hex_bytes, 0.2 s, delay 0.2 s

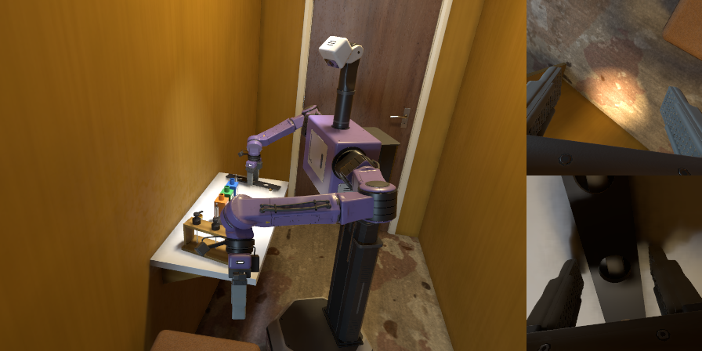R -13 855 1747, 0 100 0, 41 0 91, 63. L -27 623 617, 2 89 -46, -8 46 88, 94. Base. Camera 879, 2 43 90, 100 -5 0

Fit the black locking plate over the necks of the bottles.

7F9801800800800800A5F800800800800800800000800800800
